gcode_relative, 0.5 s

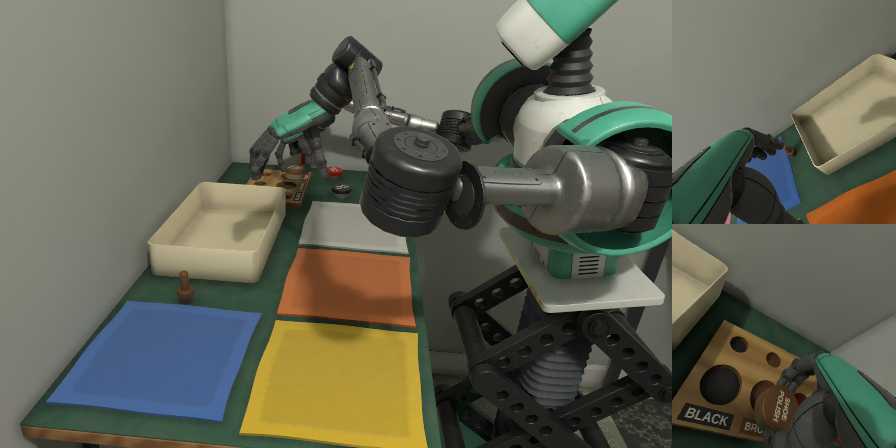R 539 -518 73, -1 0 -100, 95 -30 -1, 49, tips 15 14 124, 24 77 125, 6 78 125, -10 43 56, -22 42 51. L 497 -26 244, 0 0 -100, -100 0 0, 96, tips 15 12 123, 21 -106 124, 4 -106 125, -13 -107 122, -28 -104 102. Base. Camera 409 823 557, 0 -90 -44, -100 -3 4

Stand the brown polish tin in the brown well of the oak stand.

T1 G91 G1 X12.5 Y0.1 Z-5.8 A-0.4 B0.3 C-0.1 S34.3
